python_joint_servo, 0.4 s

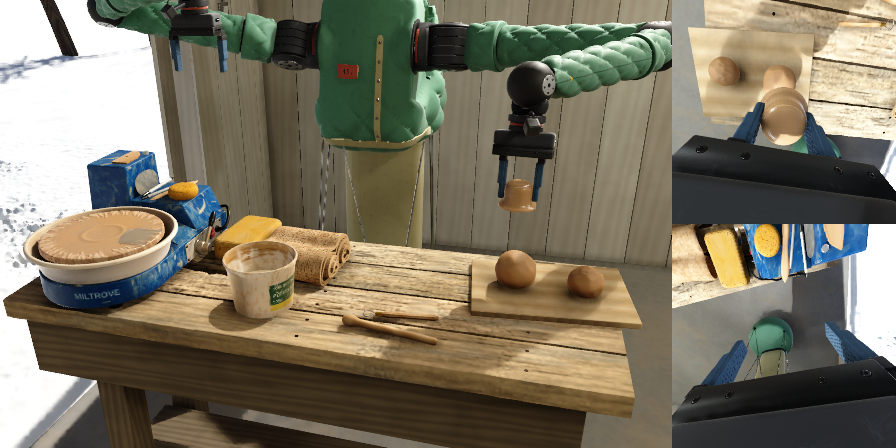R joints 121 64 -98 126 113 -99 62, 570 -291 395, 0 0 -100, 0 -100 0, 110. L joints 103 72 -103 110 87 -78 33, 738 470 192, 21 -2 -98, -10 -100 0, 53. Torso joints 610. Camera 1944 479 633, -88 -28 -39, -29 96 -3
right.servo_j([2.119, 1.117, -1.704, 2.193, 1.972, -1.720, 1.090])
right.gripper.move(0.110)
left.servo_j([1.797, 1.260, -1.797, 1.921, 1.514, -1.354, 0.567])
left.gripper.move(0.053)
torso.move(0.610)

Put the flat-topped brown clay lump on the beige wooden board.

right.servo_j([2.121, 1.115, -1.703, 2.188, 1.974, -1.723, 1.089])
left.servo_j([1.774, 1.358, -1.844, 1.887, 1.492, -1.293, 0.457])
left.gripper.move(0.050)
torso.move(0.608)
